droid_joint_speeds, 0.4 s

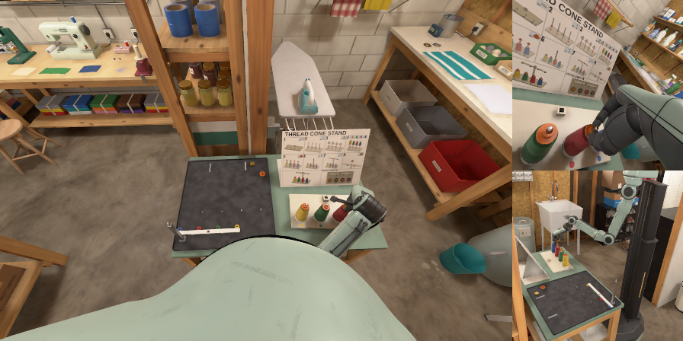R joints 38 9 103 11 -75 -16, 550 -294 966, 4 -1 -100, 93 -36 4, 4, tips 20 39 148, 21 69 150, 8 54 76, -14 52 67. Torso joints 777. Base. Head 12 54. Camera 101 14 1747, 57 12 -81, 20 -98 0

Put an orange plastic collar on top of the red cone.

[0.02, 0.01, 0.00, 0.06, -0.02, -0.08, 0.96, -0.003, -0.036, 0.010, -0.007, 0.035, 0.012, 0.000, 0.000, 0.000, 0.000, 0.000, 0.000, 0.000, 0.000, 0.000, 0.000, 0.00, 0.00]
